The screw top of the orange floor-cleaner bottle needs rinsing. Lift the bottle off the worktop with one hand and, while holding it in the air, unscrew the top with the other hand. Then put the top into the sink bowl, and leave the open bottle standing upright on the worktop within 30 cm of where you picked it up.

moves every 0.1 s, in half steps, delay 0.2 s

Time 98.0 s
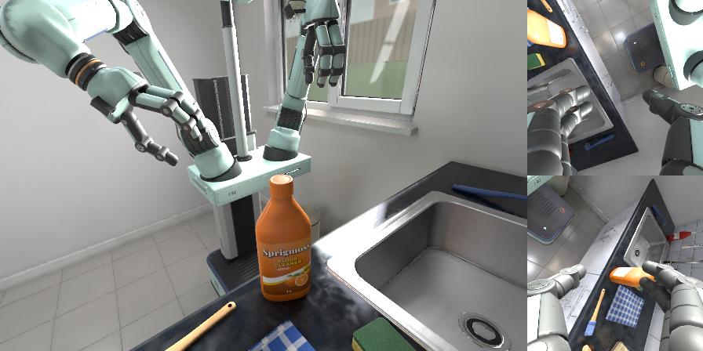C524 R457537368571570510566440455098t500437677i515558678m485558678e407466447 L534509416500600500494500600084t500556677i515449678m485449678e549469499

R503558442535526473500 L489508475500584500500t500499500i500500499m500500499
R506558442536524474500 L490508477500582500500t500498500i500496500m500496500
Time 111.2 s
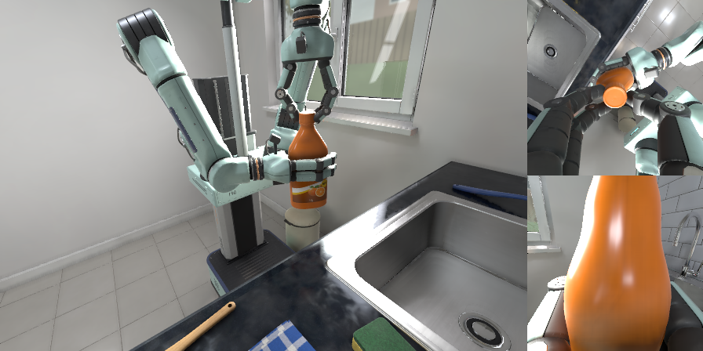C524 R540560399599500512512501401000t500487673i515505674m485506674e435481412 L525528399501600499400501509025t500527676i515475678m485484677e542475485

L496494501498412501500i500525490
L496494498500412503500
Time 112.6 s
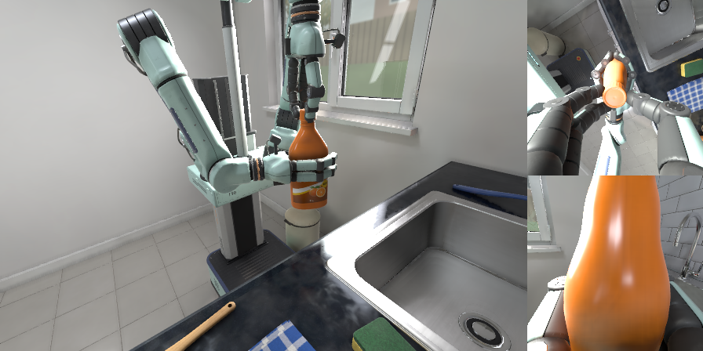C524 R541560400599500512512500401000t500487673i515505674m485506674e435482412 L524526398500600500519500402025t500527676i515475678m485484677e534475484

L501476502
L509458498500502500500
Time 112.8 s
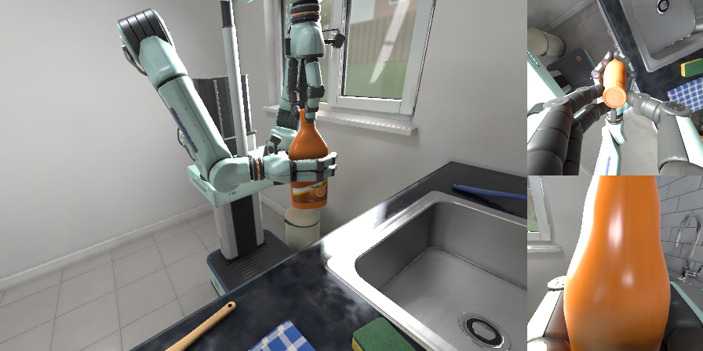C524 R541560400599500512512500401000t500487673i515505674m485506674e435482412 L524526398500600500519500402026t500527676i515475678m485483677e534475484

L540462482500510500500
L574480463500522500500t500479492i500520493m500512495
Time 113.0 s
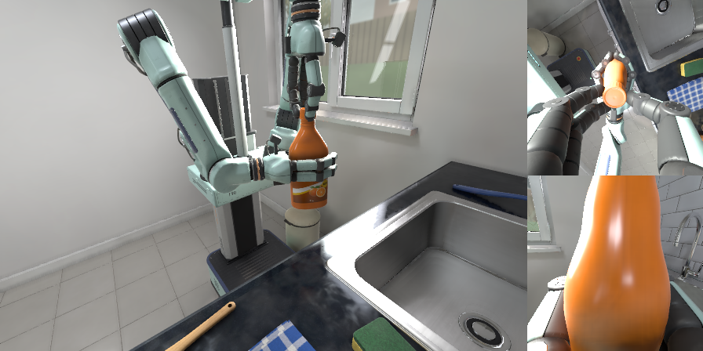C524 R541560400599500512512500401000t500487673i515505674m485506674e435482412 L524523398500600500519500402026t500527676i515475678m485483677e533476483

L593502455500528500500t500476491i500522492m500515494
L594518456500530500500t500471488i500526490m500518492
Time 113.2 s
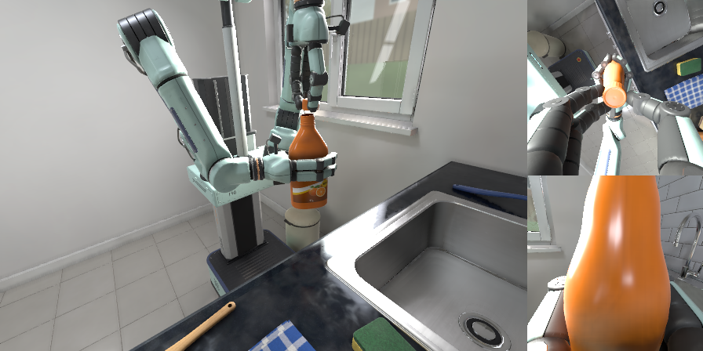C524 R540560400599500512512500401000t500487673i515505674m485506674e435482412 L530519395500600500514500401026t500527676i515475678m485483677e534480477

L585540461499532498500
L577562463499534498500
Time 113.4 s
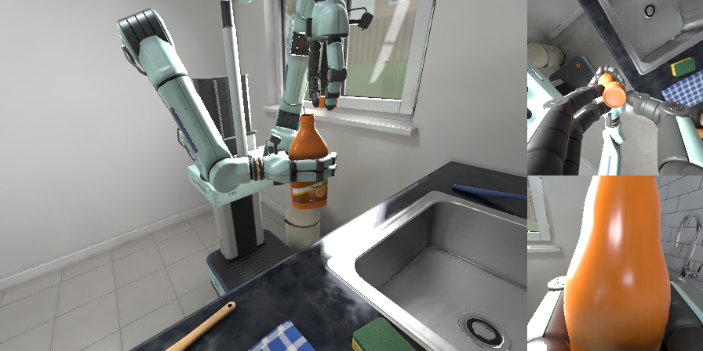C524 R541560399599500512512500401000t500487673i515505674m485506674e435482412 L540520390500600500503500400026t500527676i515475678m485483677e537487470

L566580470499534498500
L557588472499534498500
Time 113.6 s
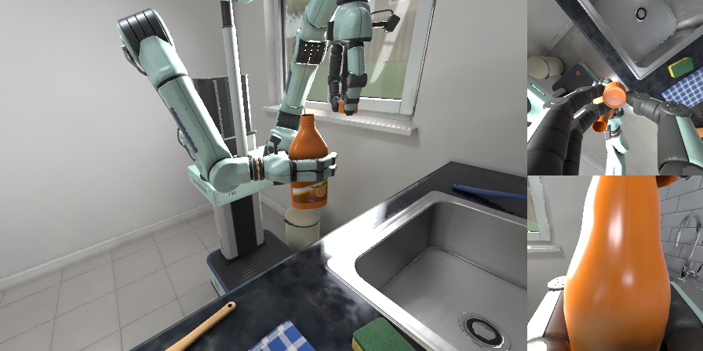C524 R541560399599500512512500401000t500487673i515505674m485506674e435482412 L548525386500600499491499400025t500527676i515475678m485484677e541491467

L552590474499534498500
L550592475499532498500
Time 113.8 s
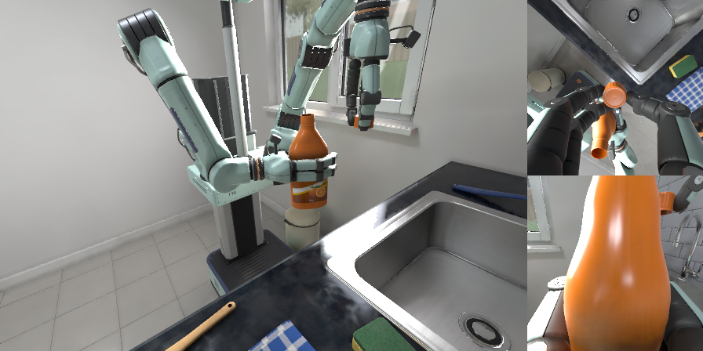C524 R541560399599500512512500401000t500487673i515505674m485506674e435482412 L555535382500600500478500402025t500527676i515475678m485484677e546493466

L553592476499532498500e543526495
L553590476497534500500
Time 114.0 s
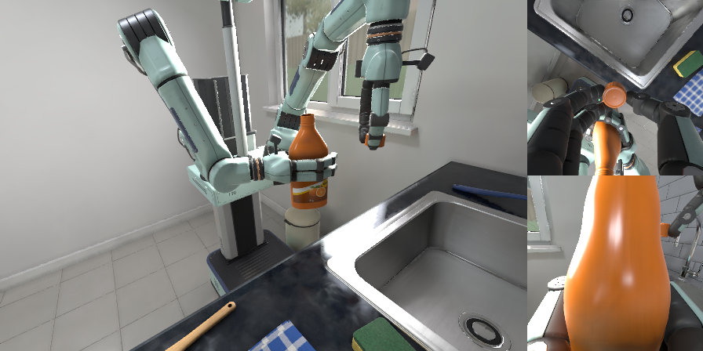C524 R541560400599500512512500401000t500487673i515505674m485506674e435482412 L561544379501600500466500406025t500527676i515475678m485484677e549496465

L553590476497534500500
R500496500 L552590474497532497500
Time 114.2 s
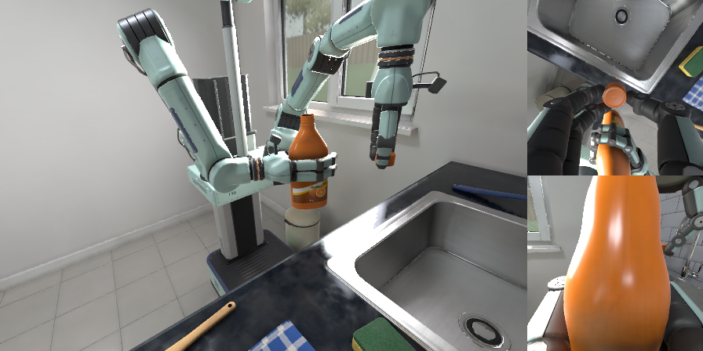C524 R540560400599500512512500401000t500487673i515505674m485506674e435482412 L566554377501600499455500411025t500527676i515475678m485484677e554499464

R494496487 L550592475497532497500
R488498468 L550592475499534498500
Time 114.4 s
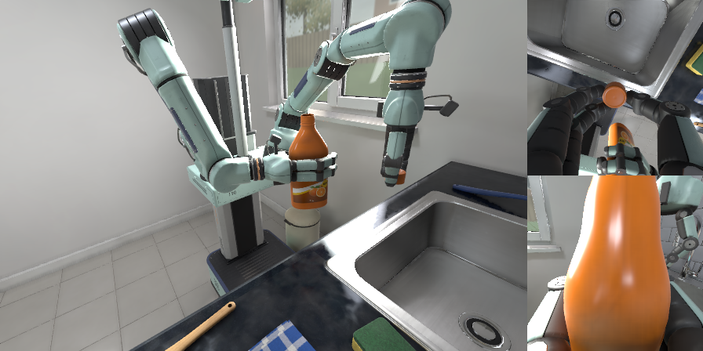C524 R541560400599500512512500401000t500487673i515505674m485506674e435482412 L572564374501600499444500417025t500527676i515475678m485484677e557504462

R480498446 L547596478499534498500
R475498431 L540600479499532498500
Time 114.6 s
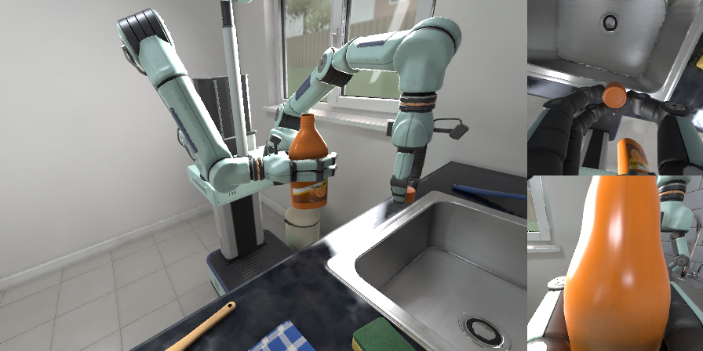C524 R540560398599500512512500401000t500487673i515505674m485506674e434482411 L577574371502600498434500425025t500527676i515475678m485484677e560510459

R472496424 L533600483499526498500
R470496423 L527602485499520498500
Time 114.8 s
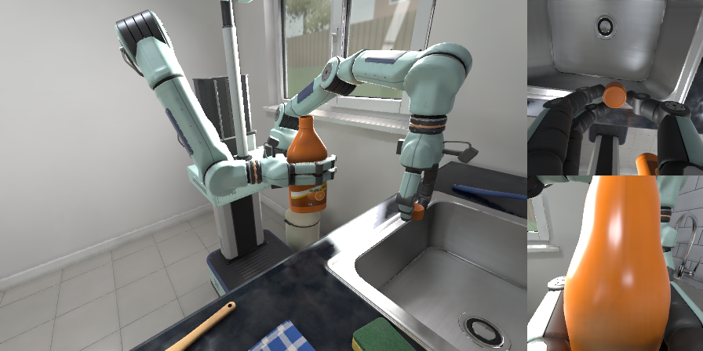C524 R538560391599500512512500401000t500487673i515505674m485506674e433483409 L582585369502600498425500434025t500527676i515475678m485484677e563517456

R472496421 L521604487497512500500
R473498423 L515606490
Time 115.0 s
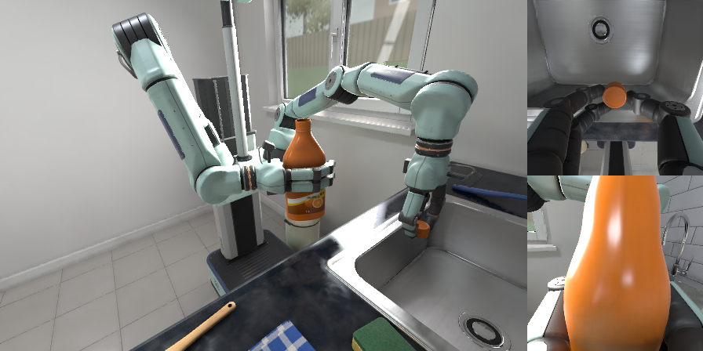C524 R534560383599500512512500401000t500487673i515505674m485506674e432485408 L586596367502600498420500441025t500527676i515475678m485484677e564523454

R472498424 L510606494
R472496424 L506606495e514560488
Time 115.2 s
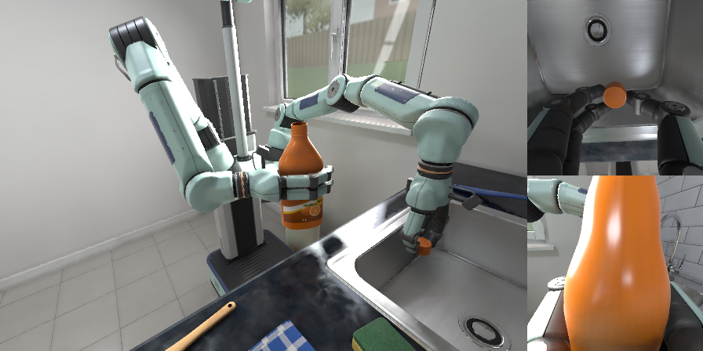C524 R531560374599500512512500401000t500487673i515505674m485506674e431488405 L588607366502600498417500444025t500527676i515475678m485484677e566529453

R472496424 L503600495e511562488
R473496423 L502594496t500474490i500525491m500515495e505560488
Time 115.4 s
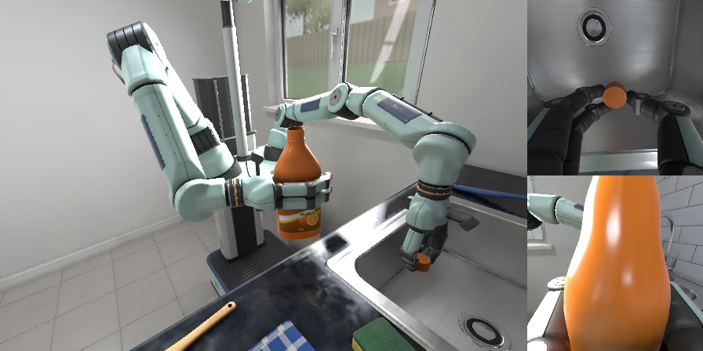C524 R528561366599500512512501401000t500487673i515505674m485506674e431490403 L588619365502600497417500444025t500527676i515475678m485484677e567536452

R473502423 L503574497t500477492i500523492m500513496
R473508426 L502554499t500483494i500517494m500509497
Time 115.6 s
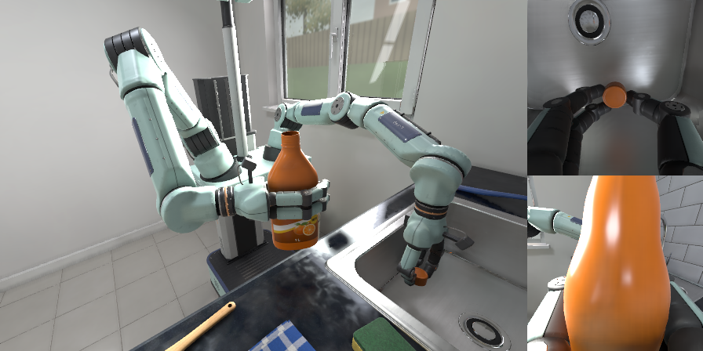C524 R525561358599500512512500401000t500487673i515505674m485506674e430493400 L589630364502600498417500444025t500527676i515475678m485484677e568543450

R481516448 L502532499t500494498i500507498m500504498
R488524471 L500522500t500500499i500500501m500500499
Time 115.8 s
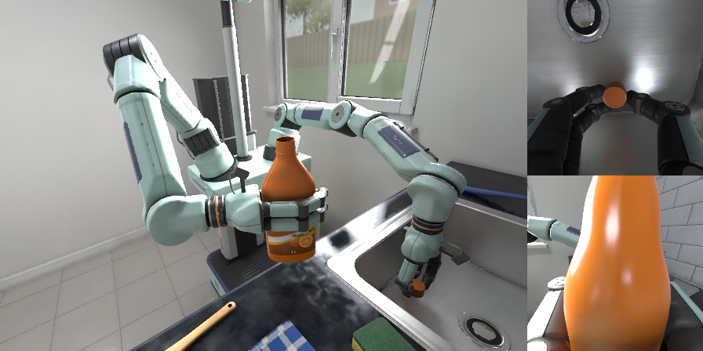C524 R522562349599500513513501401000t500487673i515505674m485506674e430498397 L589638364502600497418500443026t500527676i515475678m485483677e567547450

R495522488 Lt500501500i500499500
R499518498498500504500 L501502502m500499500
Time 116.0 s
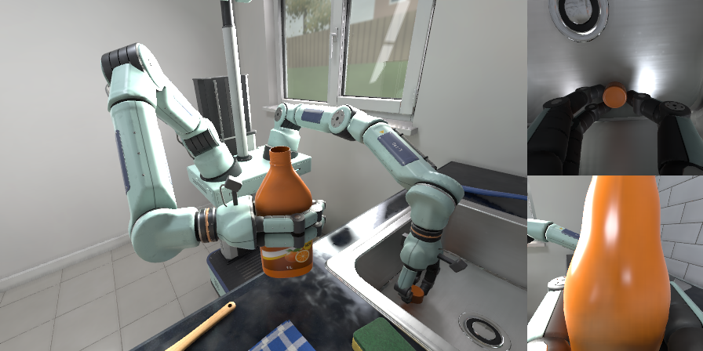C524 R520564344599500513513501401000t500487673i515505674m485506674e430502394 L589641364502600497417500444027t500528676i515474678m485483677e567549449

R501518502 Li500499499m500499500
R501524502 Lt500501500i500498500m500497500
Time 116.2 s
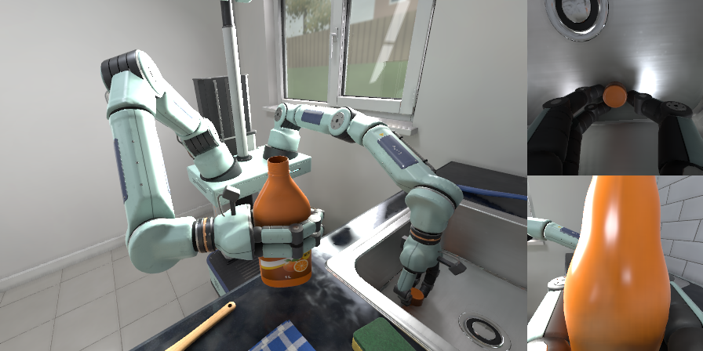C524 R520567343599500512512500401000t500487673i515505674m485506674e430503393 L589642364502600497417500443030t500530676i515473678m485482677e567549449

R500526503 Lt500506500i500494500m500491501
R500522503e506516489 Lt500512500i500489500m500481501
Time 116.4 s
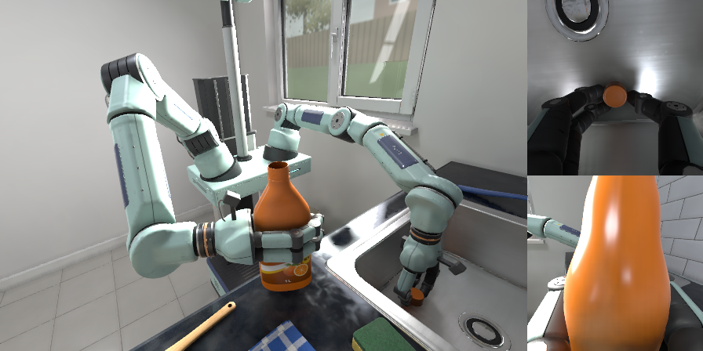C524 R520569343599500513513500401000t500487673i515505674m485506674e430505392 L589642364502600497417500444031t500530676i515472678m485482677e567549449

R500514503e506512492 Lt500509500i500491500
R500510503e507504496 Lt500504500i500496500m500490500
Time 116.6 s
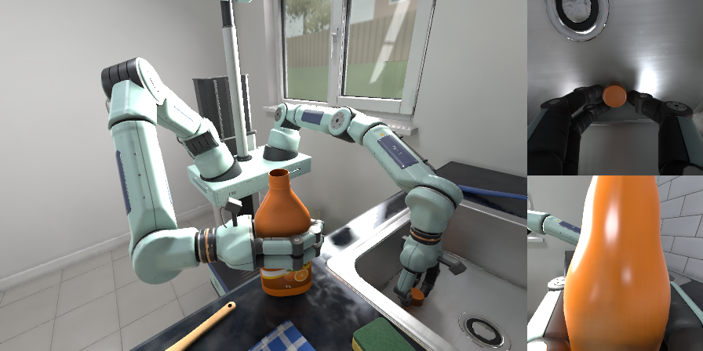C524 R520573343599500513513500401000t500487673i515505674m485506674e431507390 L589642364502600497417500444038t500533676i515469678m485477677e567549449

R500504503e509500498 Lt500499500
R498502501e506500498
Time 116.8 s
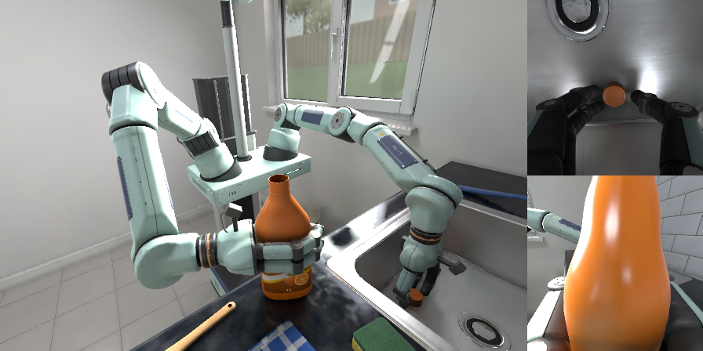C524 R520575343599500513513500401000t500487673i515505674m485506674e431508390 L589642364502600497417500444054t500540676i515463678m485465678e567549449

R498502501e502504496 L500500500
Re503502497
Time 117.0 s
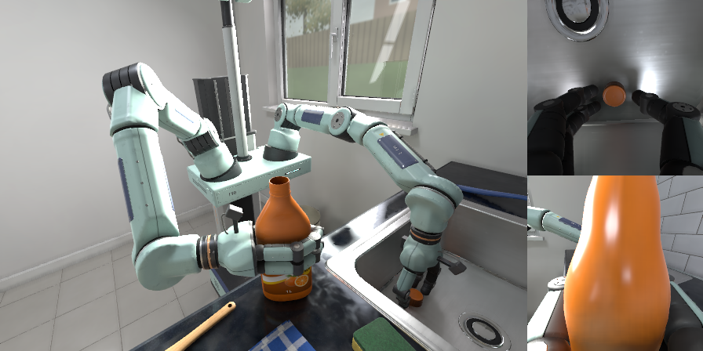C524 R520575343599500513513500401000t500487673i515505674m485506674e431508390 L589642364502600497417500443053t500539676i515463678m485464678e567549449

hold
hold
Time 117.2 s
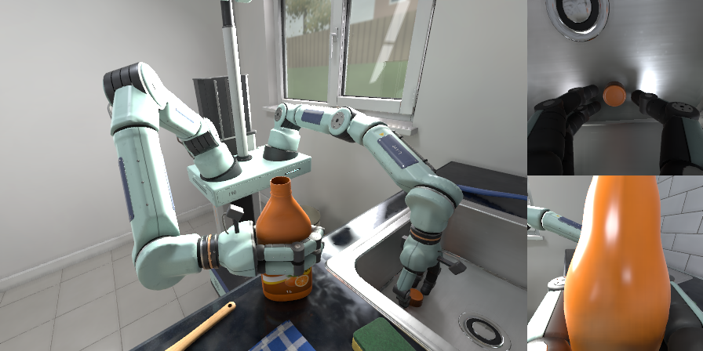C524 R520575343599501513513500401000t500487673i515505674m485506674e432508390 L589642364502600497418500443053t500539676i515463678m485464678e567549449

R496500501t500515493i500489495m500489495 L498480501
R494504500500500497500t500506498i500496499m500495499 L498458501
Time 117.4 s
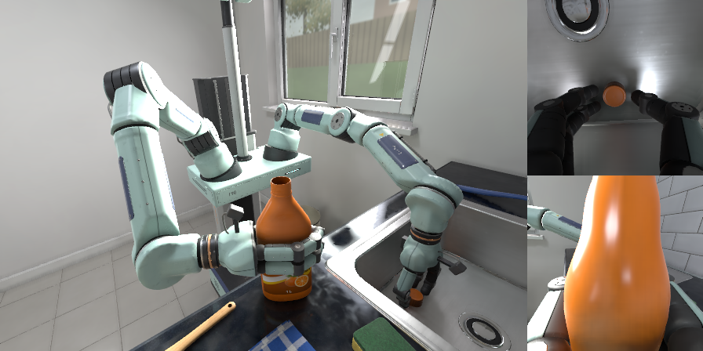C524 R520575343599501513513500401000t500487673i515505674m485506674e432508390 L589642364502600497418500443053t500539676i515463678m485464678e567550449

Rt500499500i500499500m500500501 L498432501
Ri500500499m500501500 L497416503
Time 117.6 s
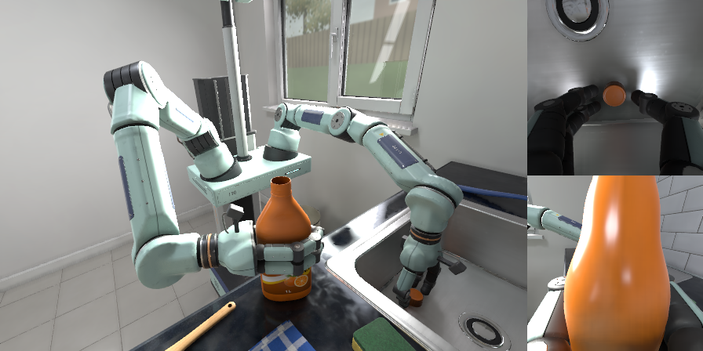C524 R520575343599501513513500401000t500487673i515505674m485506674e431508390 L589639364502600497417500444053t500539676i515463678m485464678e567546450

Ri500500499 L497406503
Rt500500499i500500499m500500499 L497406505
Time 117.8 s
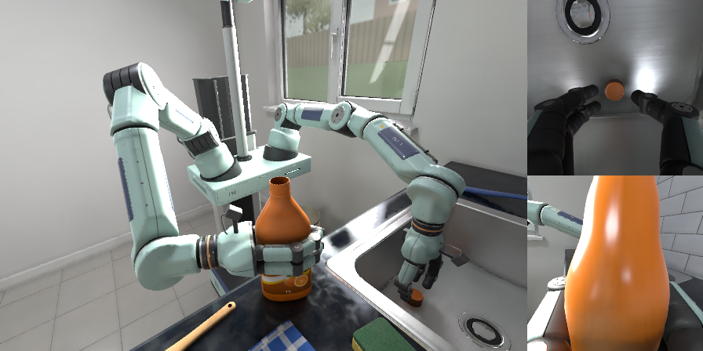C524 R520575343599501513513500401000t500485674i515507675m485508676e431508390 L589631364502600497418500443053t500538676i515463678m485464678e567540451

Rt500498499i500501499m500501499 L497408505
Rt500492500i500509501m500509500 L494408508
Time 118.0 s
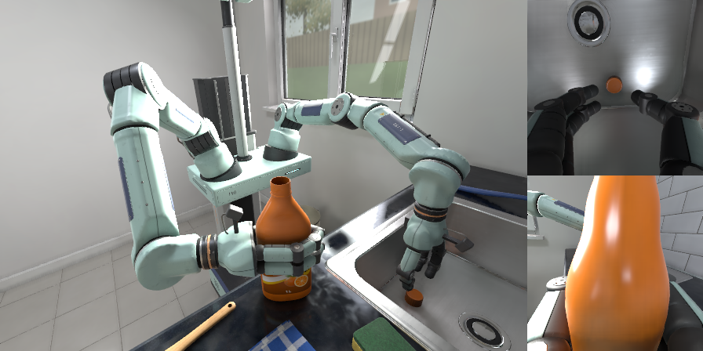C524 R520575343599501513513500401002t500484674i515508674m485509675e432508390 L589621364502600496417500444053t500538676i515463678m485464678e567534452

Rt500485502i500519502m500518501 L489410512
Rt500483503i500525503m500525502 L487410516
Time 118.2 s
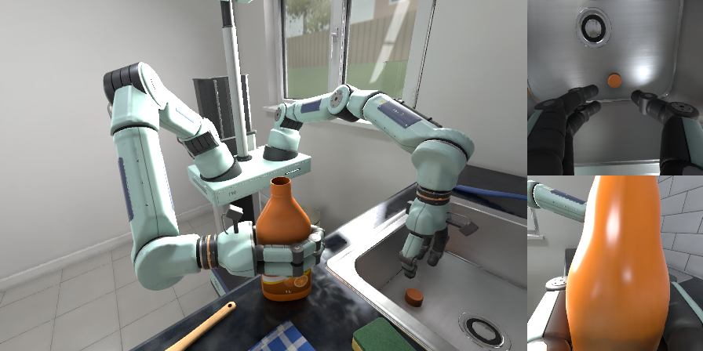C524 R520575343599501513513500401004t500483673i515509674m485510675e431508390 L588612365502600496417500444053t500538676i515463678m485464678e566528453

Rt500484502i500521502m500519502 L484412521e499444520
Rt500487502i500514502m500514502 L484418524
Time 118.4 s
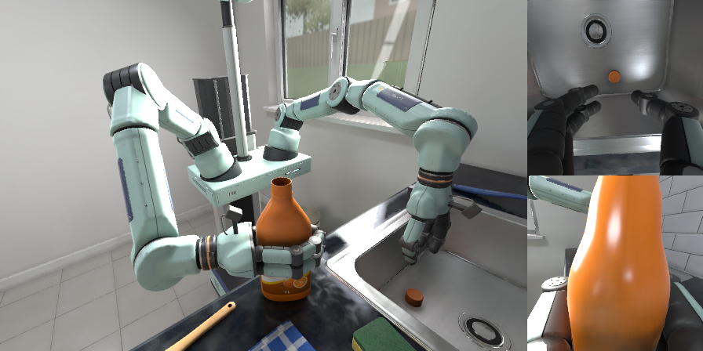C524 R519576343599501513513500401024t500474674i515520676m485521676e431509390 L587602366502600496417500444053t500538676i515463678m485464678e565522455

Rt500488501i500510501m500510501 L484434524
Rt500488501i500510501m500510501 L486452520
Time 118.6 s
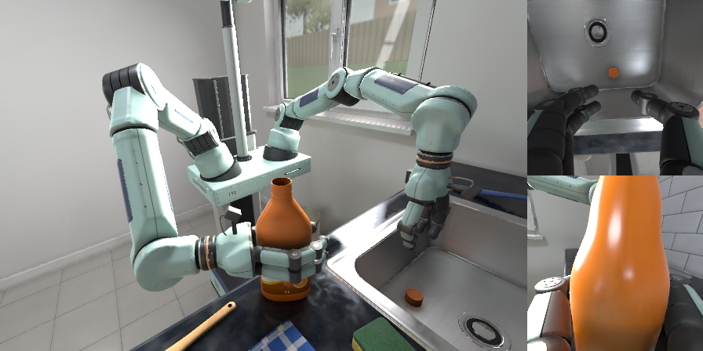C524 R519576343599500513513500401047t500464676i515534677m485534677e431509390 L585593368502600496417500444053t500538676i515463678m485464678e566515458

Rt500488500i500511500m500511500 L494476511
Rt500488500i500512500m500512500
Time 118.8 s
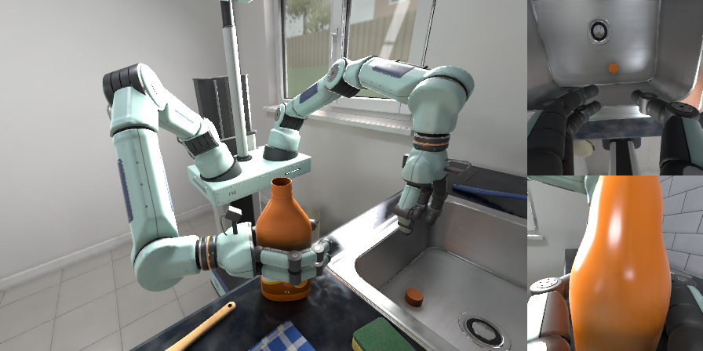C524 R519576343599500513513500401060t500457677i515539678m485539678e431509390 L584586371502600496417500444053t500538676i515463678m485464678e565510461

Rt500488500i500512500m500512500
Rt500488500i500512500m500512500 L500500500
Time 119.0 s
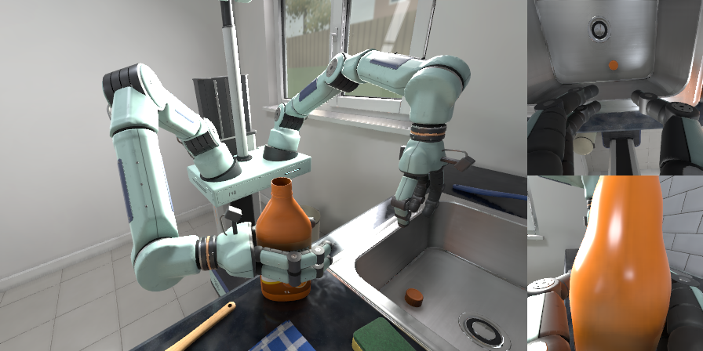C524 R519576343599500513513500401073t500450677i515546678m485545678e431509390 L583584372502600497417500444053t500538676i515463678m485464678e565510461

Rt500490500i500510500m500511500
Rt500495500m500507500
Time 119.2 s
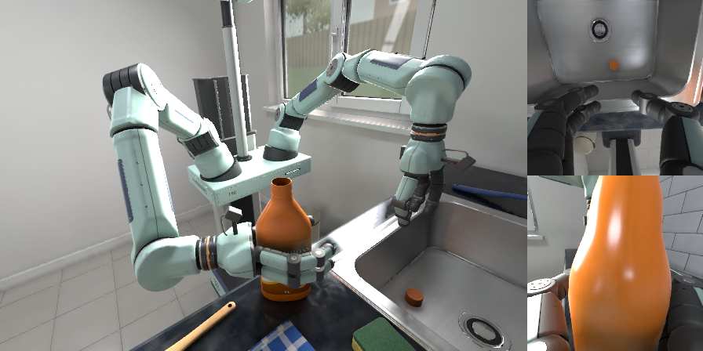C524 R519576343599500513513500401088t500442677i515553678m485553678e431509390 L583584372502600497418500443053t500538676i515463678m485464678e565510461

R489498499t500499500
R475498498t500501500
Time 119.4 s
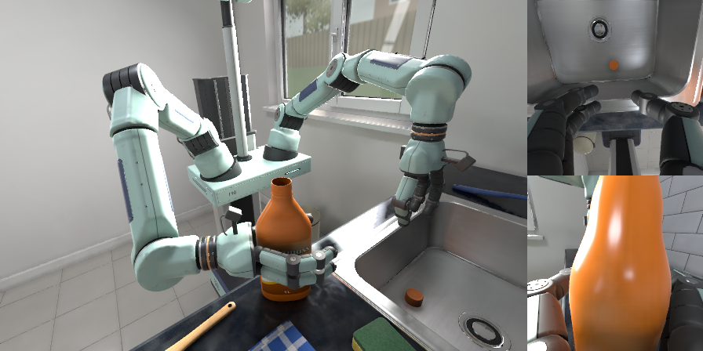C524 R519576343599500513513500401101t500436677i515559678m485559678e431509390 L583584372502600497418500443053t500538676i515463678m485464678e565510461

R455500494
R437500491i500501500
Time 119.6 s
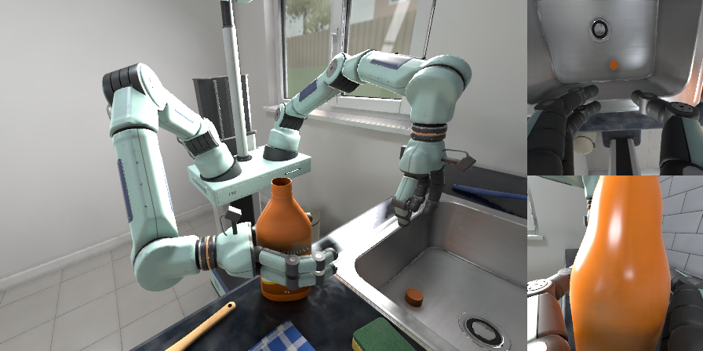C524 R518576343599500513513500401103t500436677i515561678m485561678e430508390 L583584372502600497418500443053t500538676i515463678m485464678e565510461

R416500488
R399500487
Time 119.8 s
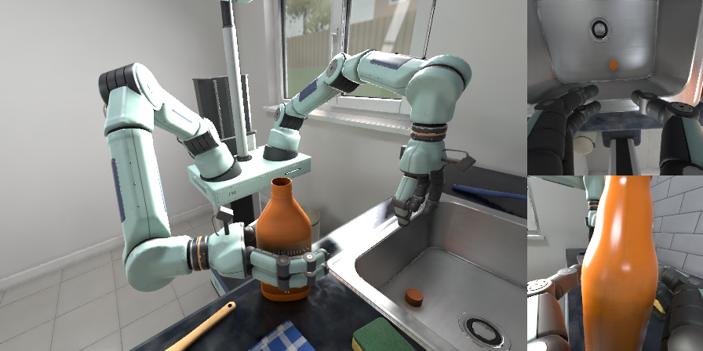C524 R512576342599500513513500401102t500437677i515561678m485561678e426509390 L583584372502600497417500444053t500538676i515463678m485464678e565510461

R392500485
R392500485
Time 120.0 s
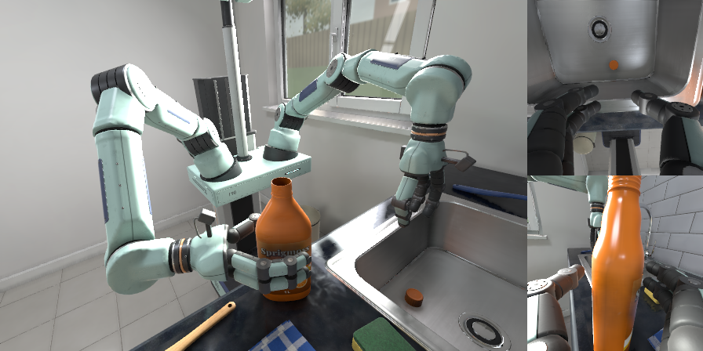C524 R503576341599500512512500401102t500437677i515561678m485561678e420509391 L583584372502600497417500444053t500538676i515463678m485464678e565510461

R399500487e454516502
R410500488e462516501
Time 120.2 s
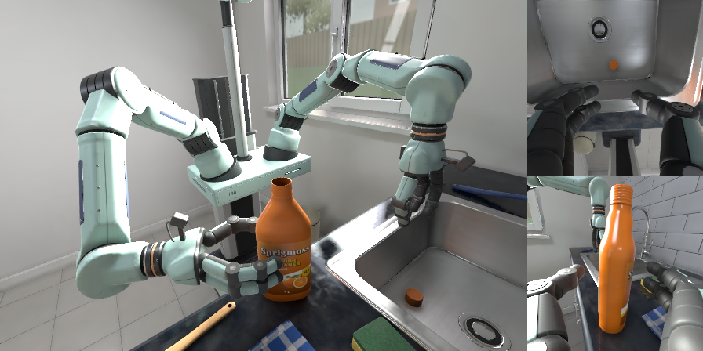C524 R491576340599500512512500401102t500437677i515561678m485561678e414510391 L583584372502600497417500444053t500538676i515463678m485464678e565510461

R431500491
R452500494
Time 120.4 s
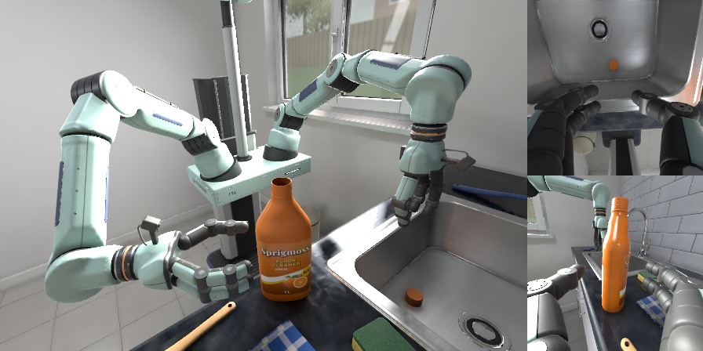C524 R480576338599501512512500401102t500437677i515561678m485561678e410512391 L583584372502600497417500444053t500538676i515463678m485464678e565510461

R473500497
R490498498
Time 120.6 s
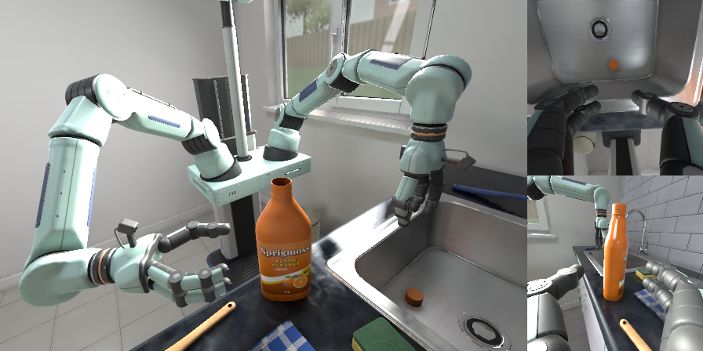C524 R473576337599501512512500401102t500437677i515561678m485561678e407513392 L583584372502600497417500444053t500538676i515463678m485464678e565510461

hold
hold
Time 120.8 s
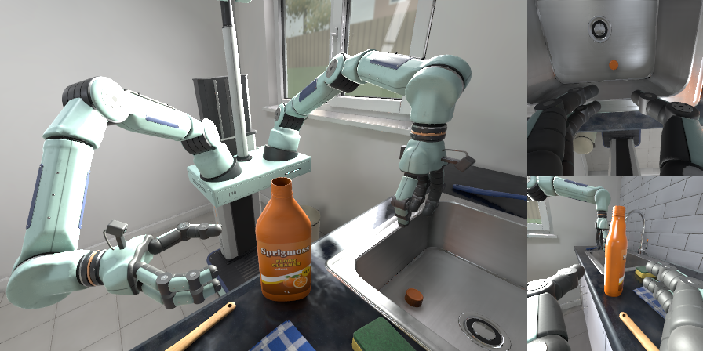C524 R471576337599500513513500401102t500437677i515561678m485561678e407513392 L583584372502600497417500444053t500538676i515463678m485464678e565510461

hold
hold
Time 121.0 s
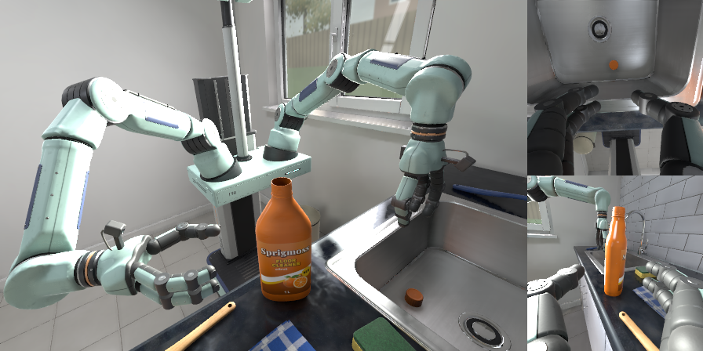C524 R471576337599500513513500401102t500437677i515561678m485561678e407513392 L583584372502600497417500444053t500538676i515463678m485464678e565510461

hold
hold
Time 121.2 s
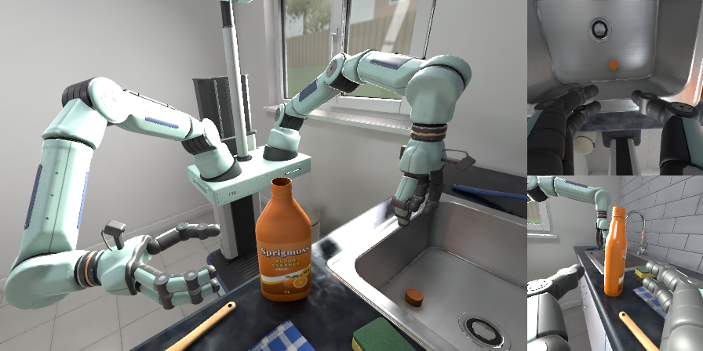C524 R471576337599500513513500401102t500437677i515561678m485561678e407513392 L583584372502600497417500444053t500538676i515463678m485464678e565510461

hold
hold
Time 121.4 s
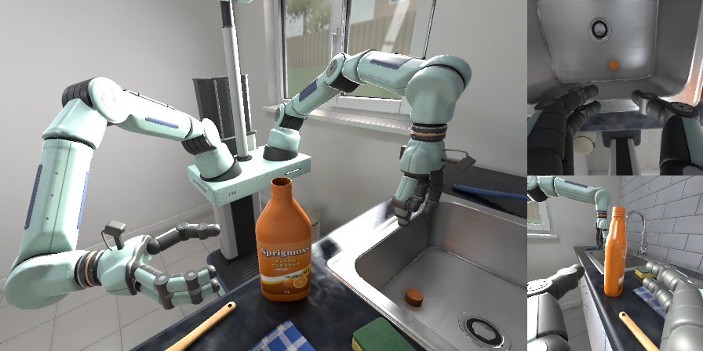C524 R471576337599500513513500401102t500437677i515561678m485561678e407513392 L583584372502600497417500444053t500538676i515463678m485464678e565510461

hold
hold
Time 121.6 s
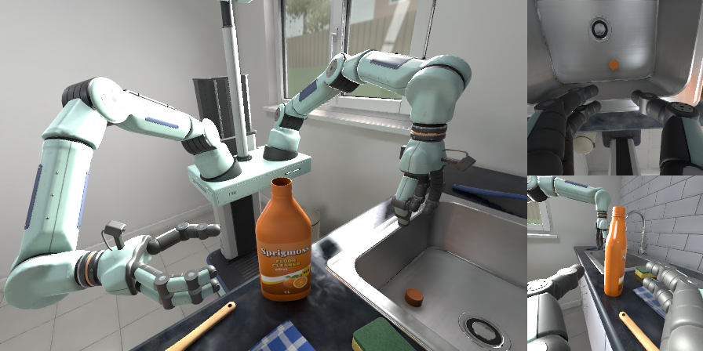C524 R471576337599500513513500401102t500437677i515561678m485561678e407513392 L583584372502600497417500444053t500538676i515463678m485464678e565510461

done
